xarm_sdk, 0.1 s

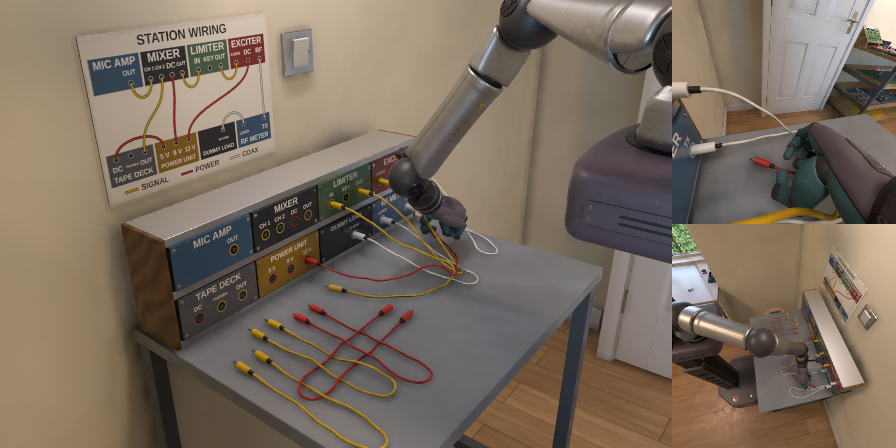R 561 -274 24, 37 -26 -89, -58 -81 0, 6, tips 18 32 107, 18 63 108, 6 43 74, -10 40 66, -22 40 59. Base. Camera -76 785 594, 61 -68 -41, -76 -65 -3
arm.set_servo_cartesian([560.5, -273.6, 24.1, 179.9, -26.9, -35.5])
arm.set_gripper_position(55)
arm.move_thumb(17.8, 31.8, 106.7)
arm.move_index(17.7, 62.8, 108.2)
arm.move_middle(5.8, 43.1, 73.9)
arm.move_ring(-9.6, 39.9, 66.3)
arm.move_little(-21.7, 39.5, 59.1)
base.move(0.0, 0.0, 0.0)

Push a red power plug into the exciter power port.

arm.set_servo_cartesian([570.9, -284.3, 6.5, 180.2, -27.3, -34.6])
arm.move_thumb(17.7, 31.3, 106.7)
arm.move_index(18.0, 62.5, 108.2)
arm.move_middle(5.7, 43.2, 73.9)
arm.move_ring(-9.7, 39.8, 66.3)
arm.move_little(-21.3, 39.7, 58.7)
